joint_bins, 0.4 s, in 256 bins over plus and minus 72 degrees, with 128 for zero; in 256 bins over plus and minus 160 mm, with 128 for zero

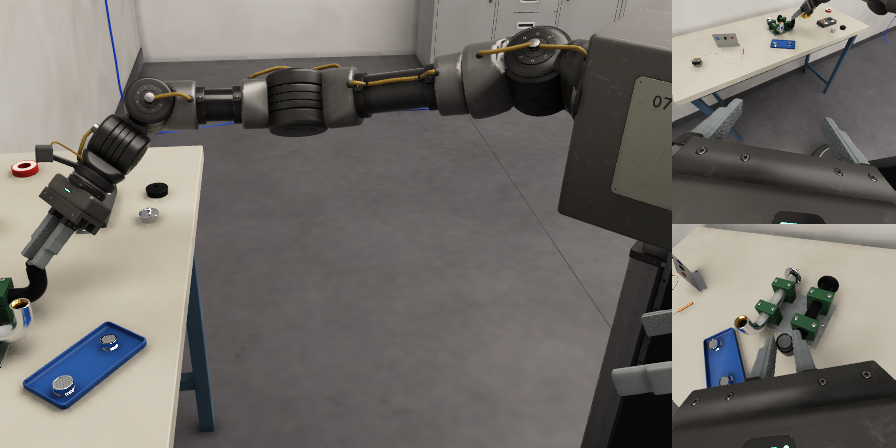R joints 54 63 -24 37 -53 -4 -133, 627 -774 105, 78 -8 -62, -11 -99 -1, 23. L joints 90 42 -68 117 -51 9 -96, 510 55 298, 18 -82 -54, -98 -10 -18, 110. Torso joints 732. Camera 1054 146 717, -67 -53 -52, -63 78 1

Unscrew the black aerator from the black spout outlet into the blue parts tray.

134 127 123 120 125 132 121 0 128 128 128 128 128 128 128 255 128
